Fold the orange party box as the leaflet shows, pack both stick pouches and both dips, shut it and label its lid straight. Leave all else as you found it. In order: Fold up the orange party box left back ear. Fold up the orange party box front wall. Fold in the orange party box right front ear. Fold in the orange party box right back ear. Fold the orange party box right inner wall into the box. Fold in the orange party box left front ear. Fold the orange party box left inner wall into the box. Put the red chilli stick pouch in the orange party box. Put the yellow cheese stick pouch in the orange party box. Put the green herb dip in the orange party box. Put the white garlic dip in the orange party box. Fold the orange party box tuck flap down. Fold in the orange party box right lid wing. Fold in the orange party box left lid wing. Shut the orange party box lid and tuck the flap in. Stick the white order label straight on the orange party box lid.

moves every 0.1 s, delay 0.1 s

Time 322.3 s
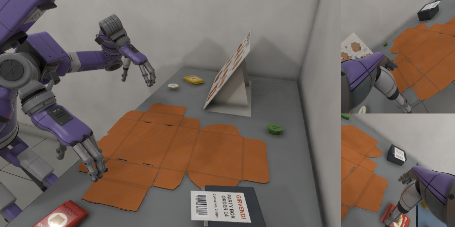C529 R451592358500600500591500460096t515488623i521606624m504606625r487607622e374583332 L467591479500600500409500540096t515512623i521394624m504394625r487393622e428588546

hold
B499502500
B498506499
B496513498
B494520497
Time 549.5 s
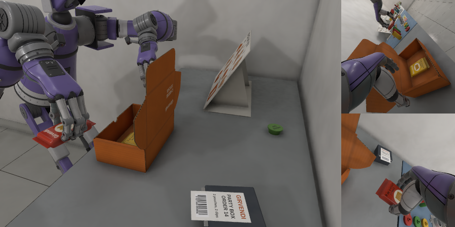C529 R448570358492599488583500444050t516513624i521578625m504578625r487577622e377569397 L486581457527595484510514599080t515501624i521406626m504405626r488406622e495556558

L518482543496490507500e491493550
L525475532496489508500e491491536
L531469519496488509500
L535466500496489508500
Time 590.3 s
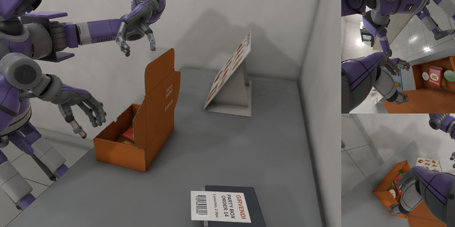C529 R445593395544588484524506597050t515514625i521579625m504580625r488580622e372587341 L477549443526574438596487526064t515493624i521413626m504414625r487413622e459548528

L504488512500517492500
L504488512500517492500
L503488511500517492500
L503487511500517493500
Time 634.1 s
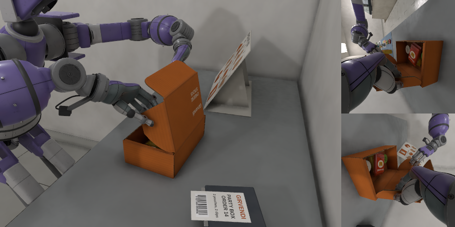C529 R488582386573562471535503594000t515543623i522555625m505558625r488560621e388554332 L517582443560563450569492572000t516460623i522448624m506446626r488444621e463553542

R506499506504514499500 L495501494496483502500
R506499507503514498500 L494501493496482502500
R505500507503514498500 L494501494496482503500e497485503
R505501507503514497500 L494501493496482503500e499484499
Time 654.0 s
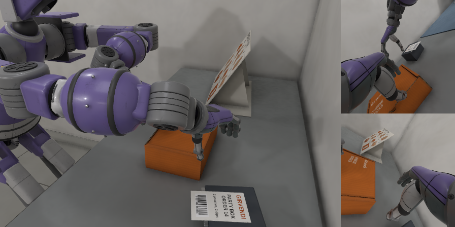C529 R526587371522595521569469566080t515499624i521594625m504594625r488595622e431551362 L485592405535593488428535560048t515485624i521422626m504422625r488421622e476552497

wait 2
Rt500499500i501502500m500501500r500498500
Rt500495500i501506500m500504500r500482497
Rt500491499i502508500m501508500r501454480
Rt500490499i502507500m502510500r502448456
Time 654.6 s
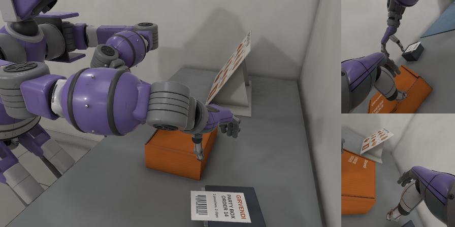C529 R526587371522595521569469566086t515496624i522599626m504597625r488585621e431551362 L486592405535593488428535560048t515485624i522422626m504422625r488421622e476552497

Ri502505499m502508500r502465450
Ri501503499r501488467
Rr501498488
Rm500501500r500500495
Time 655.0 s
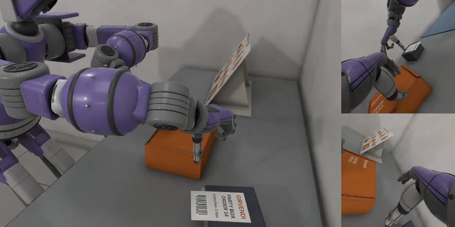C529 R526587371522595521569469566096t515488623i524605625m506606625r490540571e431551362 L486592405535593488428535560048t515485624i522422626m504422625r488421622e476552497

hold
R499500499500501499500t500507501i500497501m500497500 L501500501t500497500i499503500m500503500r500503500
R495501493501505497500t500513501i500491501m500491500 L506499504500505499500t500495500i499505500m500505500r500505500
R488502486503509494500t500516501i500488501m500488500r500500499 L511498508501510498500i500505500m500505500r500505500e499495524
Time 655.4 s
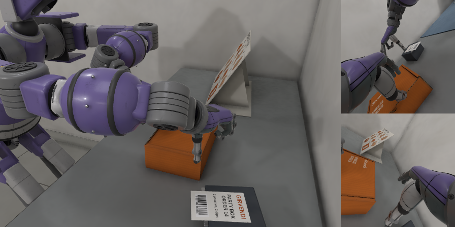C529 R526587371522595521569469565096t515489623i524605624m506606625r490540567e430551361 L486592405535593488428535560047t515484624i521422626m504422625r488422622e476552497

R484502482504512492500t500513500i500488500m500488500 L515497511501513497500t500496500i500505500m500505500r500505500e498494533
R482502481505513491500t500513500i500489500m500488500 L516496512501515497500t500496500m500504500r500504500e496496534
R480503480505515490500t500514500i500489500m500488500 L519496515500517497500t500496499i500503499m500501499e494498539
R480502479505516490500t500516500i500489500m500488500 L520496515500518497500t499500500i500501500m500501500r500501500e492494536
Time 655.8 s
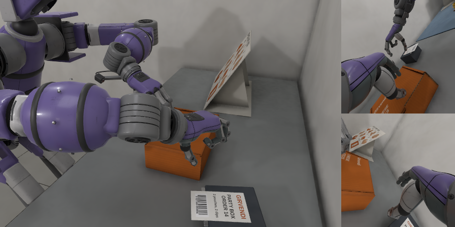C529 R519588363538590521576457549065t515509624i524589626m506589625r490540566e409554341 L492591409536591482444537574034t516478624i521429626m504429625r488428622e475550513

R480502479506516490500t500513500i500489500m500488500 L520497515501518497500t500497500i500503500m500501500e491492533
R481501480506515489500i500488500m500488500 L520495514501517497500t501489498i500507499m500504500
R480505479505515490500t500501500i500489500m500489500 L520498515501517497500t500499500i500501500m500500501
R481504479505515490500t500501500i500494500m500495500 L519497514501518497500i500497500m500499500
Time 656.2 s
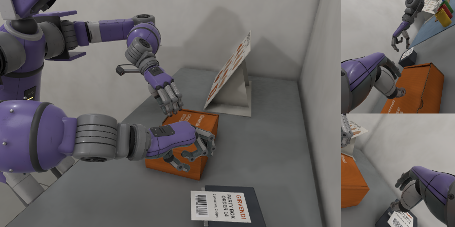C529 R513588355554583517577444529039t515523624i524576626m506576625r490540566e396555334 L500589415535590475464538585028t516475624i521432625m504430625r488429622e472547523

R482502481505514490500i500499500 L518496514500517497500
R486503485504511492500t501510498i500496499m500496498r500501498 L515496510500513498500
R490504489503509494500t500501500i500499500m500499500r500501500 L514497509500509498500
R491503490502508494500t500507499i500494499m500495499r500500499 L513497508501509498500e497490501
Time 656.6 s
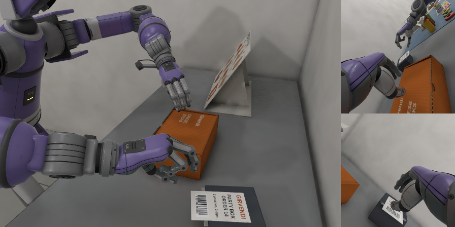C529 R506589347567574511573432510031t515525624i524570625m506570625r490540566e384557331 L507588420532589468486538591032t515476624i521430625m504429625r488429622e469539527

R492508490502508492500t499496501i500501500m500501501r500500501e490511498 L514497508501510498500e501515505
R494519489502508488500e492525501 L516496511501514497500e503537507
R498528491502506483500r500500501e499535505 L520496514501517497500
R502537495501503481500 L520498514501518497500
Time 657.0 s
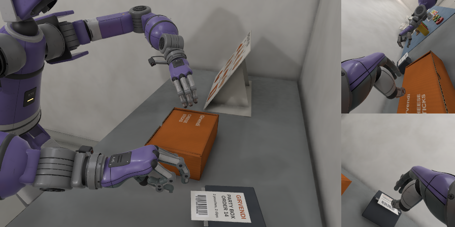C529 R503593342577564504564423499027t515526624i524568625m506568625r490541565e380562330 L513586423530588464502537593032t515476624i521429625m504429625r488429622e469543529

R504532501500500485500 L520496513500518496500
R502518502500499492500 L520496514500518496500
L515497511500514497500
R500501500 L507499505
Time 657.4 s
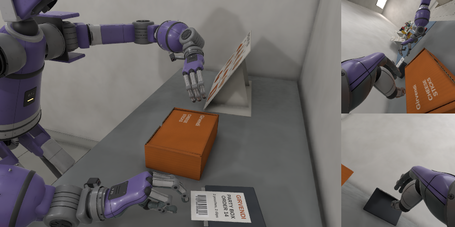C529 R504604341588547503547412498030t515524624i524569625m506569625r490540566e383574333 L522584430523587456531536588032t515476624i521429625m504429625r488429622e472555524

hold
L500501500501500500500
L500500500
hold
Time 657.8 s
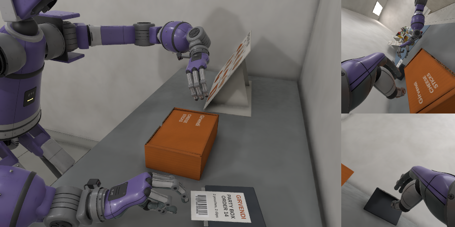C529 R504604341588547503547412497030t515524624i524569625m506569625r490540566e383574333 L523584431522587456534536587032t515476624i521429625m504429625r488429622e472555523

R503500500t500506500i500496500m500495500
R509501500
R513501500i500496500m500495500
R514502499t500505500i500496500m500495500
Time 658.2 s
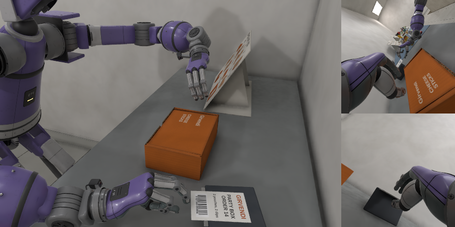C529 R506604341588547503547412498021t515529624i524566625m506565625r490540566e386575334 L523584431522587456534535587032t515476624i521429625m504429625r488429622e472555523

R514502499i500496500m500495500
R513502499t500504500i500496500m500495500
R511501500t500504500i500496500m500495500
Rt500504500i500496500m500495500
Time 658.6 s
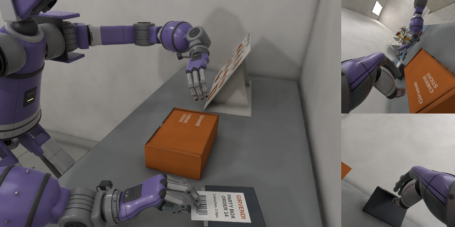C529 R512605340588547503547412498012t515534624i524561625m506560625r490540566e391576336 L523584431522587456534535587032t515476624i521429625m504429625r488429622e472555523

Rt500505500i500496500m500495500
Rt500505500i500495500m500495500
Rt500505500i500495500m500494500
Rt500505500i500495500m500499499
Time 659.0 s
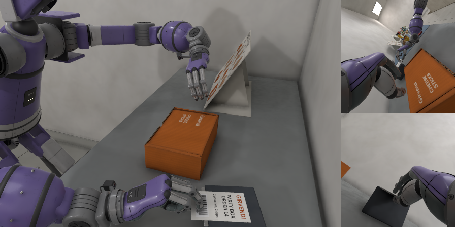C529 R513605341588547503547412498004t515538625i524557625m506555626r490540566e391576336 L523584431522587456534535587032t515476624i521429625m504429625r488429622e472555523

Rt500502500i500495500
Rt501507497i499499499m500495497
Rt501512496i499497498m499492497r500500497
Rt501516494i498495497m499491497
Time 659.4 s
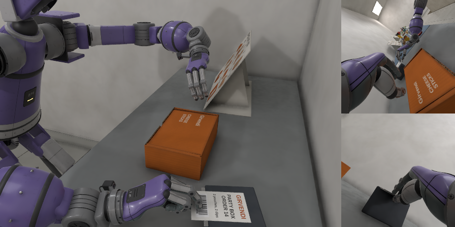C529 R513605341588547503547412497002t515538625i524554626m506555626r490540566e391576336 L523584431522587456534535587032t515476624i521429625m504429625r488429622e472555523

Rt501514495r500500497
Ri499494498m500491496r500500497
hold
R500499500r500500497
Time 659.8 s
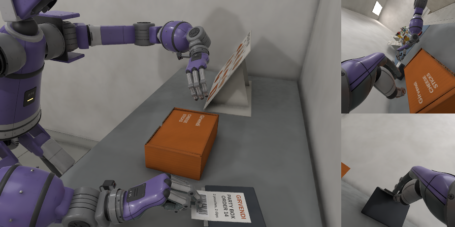C529 R513604341588546503547412498000t515542624i524554625m506555626r490541562e391576336 L523584431522587456534535587032t515476624i521429625m504429625r488429622e472555523

R499492500t501511496r500501497
R499484500
R498477500r500501497
R499470500
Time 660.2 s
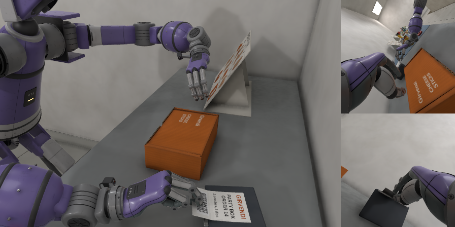C529 R513601341588547503547412498000t515542624i524553625m507553626r490541559e390575336 L523584431522587456534535587032t515476624i521429625m504429625r488429622e472555523

R502465500e496486495
R504463505500501500500r500501499e498484495
R503464514500502500500
R499474528500503500500
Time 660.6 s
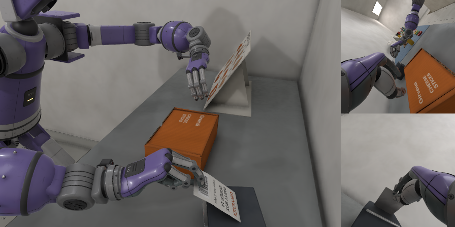C529 R513587341588547502547412497000t515542624i524553625m507553625r490542557e388569333 L523584431522587456534535587032t515476624i521429625m504429625r488429622e472555523

R495487541500504499500
R493498550500506500500
R493502552499507501500
R493501553499506501500
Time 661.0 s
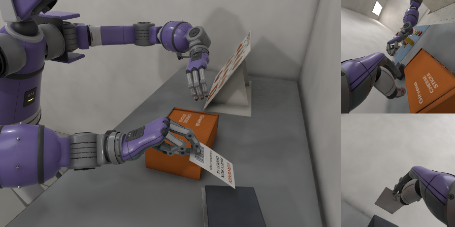C529 R512580357588547497546412494000t515542624i524553625m507553625r490543556e389566333 L523584431522587456534535587032t515476624i521429625m504429625r488429622e472555523

R493502551500506500500e524503510
R493501552500506500500e529505514
R493500551500506500500e531508517
R493501553500506500500e535511522
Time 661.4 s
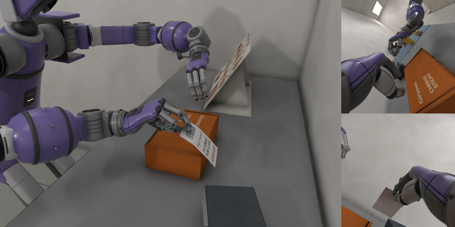C529 R508581381587547488546412490000t515542624i524553625m507553625r490543556e403569339 L523584431522587456534535587032t515476624i521429625m504429625r488429622e472555523

R493501551500506500500
R493500552500506500500
R493500552500507500500
R495500541500505500500i498494497m499494497
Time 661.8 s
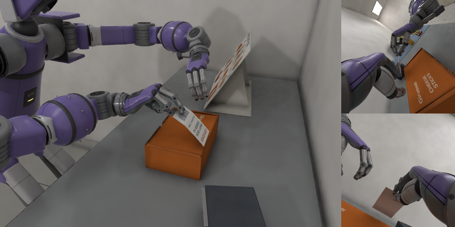C529 R505581403586547480545412485000t515542624i524553625m507553625r490543556e418575352 L523584431522587456534535587032t515476624i521429625m504429625r488429622e472555523

R497501521
hold
R500500499
hold
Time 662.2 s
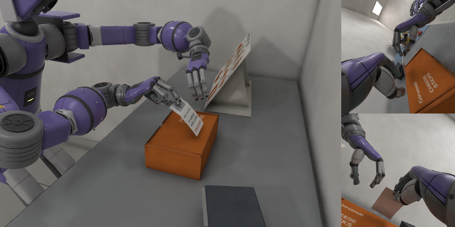C529 R504581411585547477544412484000t515542624i523553625m507553625r490543556e421577356 L523584431522587456534535587032t515476624i521429625m504429625r488429622e472555523

R501504500499500500500e501497500 L499501494
R500511499498500501500 L495502483
R499516499497499501500 L493504474
R497517500 L492504472e505498484
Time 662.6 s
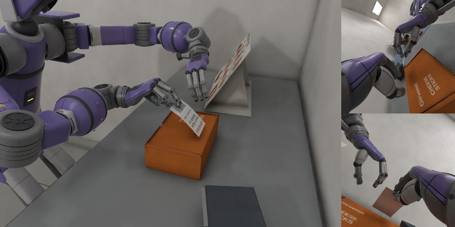C529 R504583411585547477545412485000t515542624i523553625m507553625r490543556e421576356 L522585428522587456534535587032t515476624i521429625m504429625r488429622e473555521

R495516502499499501500 L492504472e505497483
R493517503 L492503473e504498484
R493517503 L493506474e504501483
R493516502 L493508476e504503483
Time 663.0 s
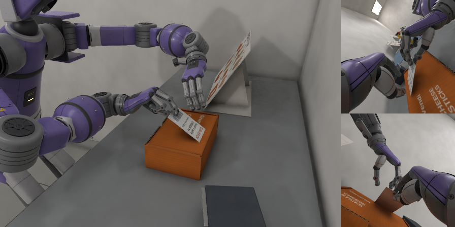C529 R501591412585548477546412488000t515542624i523553625m507553625r490543556e420581357 L519587414522587456534535587032t515476624i521429625m504429625r488429622e475554513

R494515502 L494512479e502505486
R495514501 L495515483e501507489
R497512501 L495517485e501508490
R499511501 L495518486e501508490
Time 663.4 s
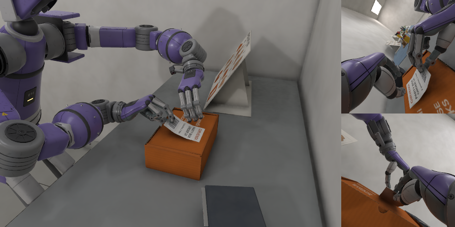C529 R499598412585548477546412488000t515542624i523553625m507553625r490543556e419584357 L516592406522587456534535587032t515476624i521429625m504429625r488429622e476557507

R500508501 L496516489
L498512495
L500509500
L501509501
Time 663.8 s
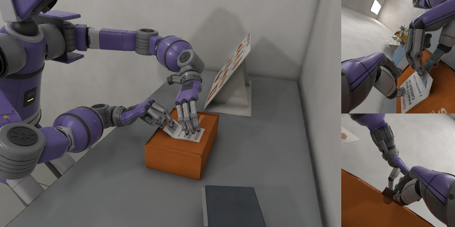C529 R499600412585548477546412488000t515542624i523553625m507553625r490543556e418585358 L515598402522587456534535587032t515476624i521429625m504429625r488429622e476560505

R500500500 L500510500
L500512500t500502501
L500513499
Lt502505502
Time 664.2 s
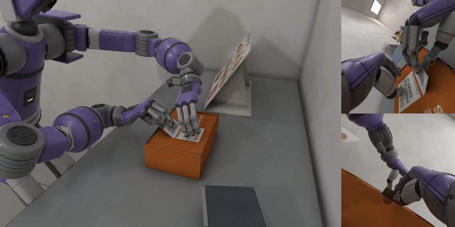C529 R499600413585548477546412488000t515542624i523553625m507553625r490543556e418585358 L515600403523587456534535587028t513472623i521429625m504429625r488429622e476561505

L500511498t503508502
Lt504510502
Lt505511502
Lt506512503
Lt507513503
Rt501505498i500497499m499497499 Lt507514503
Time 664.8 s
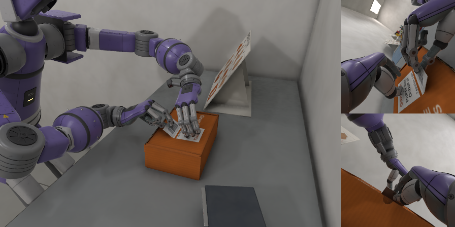C529 R499600413585548477546412488000t515542624i523553625m507553625r490543556e418585358 L515600402523587456534535587027t512471623i521429625m504429625r488429622e476561505

R500499500t499500500i500499500m500499500 Lt507515503
R500498500t500499500i500501500m500501500 Lt508515503
R501497499t500499500i500502500m500502500 Lt508516502
R501496499t500499500i500503500m500503500 Lt509517502
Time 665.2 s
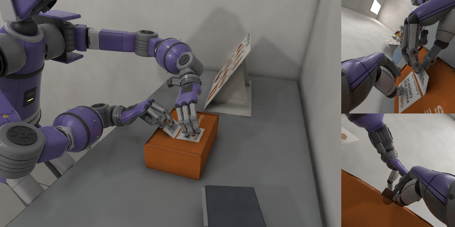C529 R499600413585548477546412488000t515539625i523554625m507553626r490543556e418585358 L515599402523587456534535587028t513472624i521429625m504429625r488429622e476561505

R500496500t500498499i500504500m500504500
R500496500t500492499i500509500m500510499r500499504 Lt509518502
R500496500t500490499i500510501m500510500r500499505 Lt510518502
R499496500t500491499i500507501m500508500r500499505 Lt510519502
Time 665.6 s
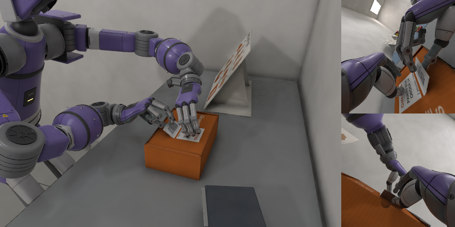C529 R499598412585548477546412488018t515529625i523562625m507562625r490542559e419584357 L515599402523587456534535587029t514473624i521429625m504429625r488429622e476561505

R499497500t500495498r500499505 Lt510520502
R498498501r500499505 Lt510520502
R494499502 Lt510521502
R491499503t499502500
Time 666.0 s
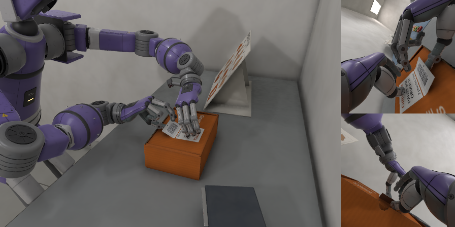C529 R499597412585547476546412488027t515523624i523565626m507565625r490541565e419584357 L515599402523587456534535587029t515474624i521429625m504429625r488429622e476561505

R489500504t499503500 Lt509521501
R489500505t499504500 Lt508522501
R489500505t499505499
R487493501e498496496 Lt505523501
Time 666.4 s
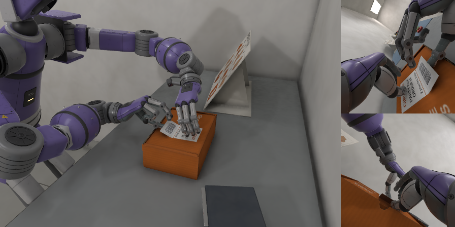C529 R496597413585547476546412488026t515525625i523565626m507566625r490541566e418585357 L515599402523587456534535587030t519474624i521429625m504429625r488429622e476560505

R484480495t500505499e495489489 Lt503523501
R487472484t500502500e491483482 L501510501t501524501
R495471476t500500501e487479477 L502501501t501523501
R500474468e480478474 L494497505
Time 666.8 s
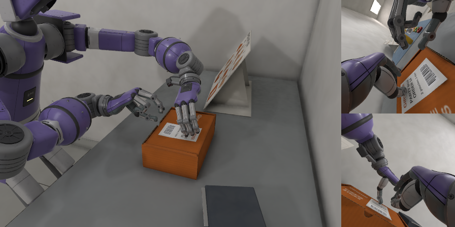C529 R490588409585548477546412488021t515529624i523565626m507566625r490541566e416581353 L515598402523587456534535587032t519477624i521429625m504429625r488429622e476560505

R501480462e473479472 L480499510t500518501
R501487458e468481473 L475506510t500509500
R502491455e466483475 L485514506t500501500
R504493455e466484478 L496516502t504497501
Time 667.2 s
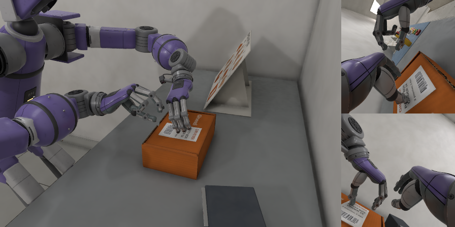C529 R490580393585548477546412488022t514528624i523565626m507566625r490541566e405572342 L508598405523587456534535587049t512493625i521429625m504429625r488429622e475558511

R504494455e466486482 L499515500t507494501
R504495454e466488485 L500510499t509492501
R504495453e467488487 L499503498t511490501
R503495465e477490492 L493499500t511489500
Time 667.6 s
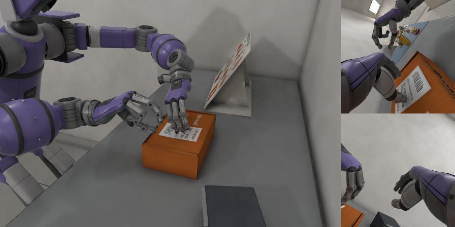C529 R492577372585548477546412488022t515528624i523565626m507566625r490541566e387564332 L508598406524587458534533588042t512487625i521429625m504429625r488429622e475557512

R501497483 L481499504t510489499
L481503507t505492499
L489511505t497497499
L498513501t495500500
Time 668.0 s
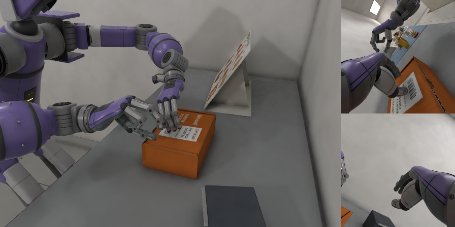C529 R492576367585548477546412488022t515528624i523565626m507566625r490541566e384563331 L502599407523587456534535587031t521476625i521429625m504429625r488429622e474556516

Lt495503500
L500504498
L500497499t499507501e501495499
L495493501t499508502e500492503
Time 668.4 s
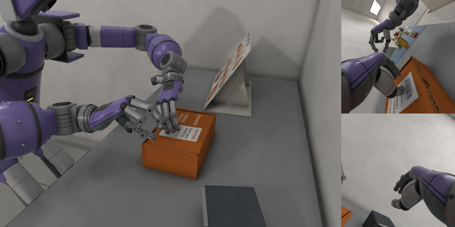C529 R492577367585548477546412488022t515528624i523565626m507566625r490541566e384563331 L501599407522587457534535587029t514474624i521429625m504429625r488429622e474556516

L486494505t500507501e498491509
L484501506t501501500e497495511
L490511504t501498500e498503506
L498513501e499507502
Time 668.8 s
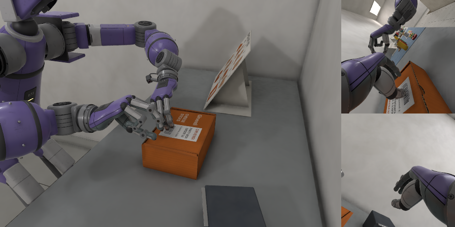C529 R492577367585548477546412488022t515528624i523565626m507566625r490541566e384563331 L497599409522587456534535587034t514479624i521429625m504429625r488429622e473554519

Le500505499
L500504499t504501500
L500497498t505503501
L501487500
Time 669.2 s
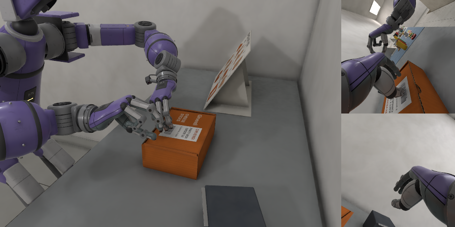C529 R492577367585548477546412488022t515528624i523565626m507566625r490541566e384563331 L497600409523587457534535587030t512475624i521429625m504429625r488429622e473554520

L502476504499499501500t503502501
L506474517498496501500t499500500
L513478533498493502500e489490530
L519482545498491503500e485493536
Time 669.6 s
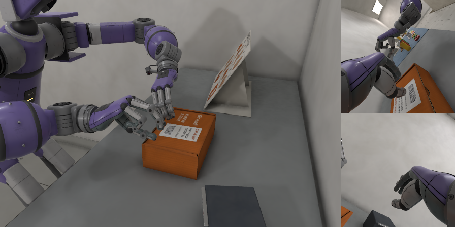C529 R492577367585548477546412488022t515528624i523565626m507566625r490541566e384563331 L499590416523587456529537588033t516477625i521429625m504429625r488429622e471550526

L520483549498490504500e482497538
L519484548498490504500e480497536
L519484548498489503500
L519483548498489503500
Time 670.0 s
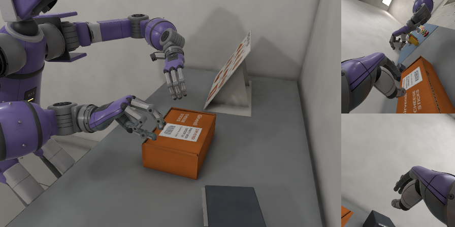C529 R492576367585548477546412488022t515528624i523565626m507566625r490541566e384563331 L508583437526586457513541590032t515477624i521429625m504429625r488429622e463549542

L520484548498490504500
L519484547498490504500
L520484547498490503500e480498522
L515487537498492502500e486496515
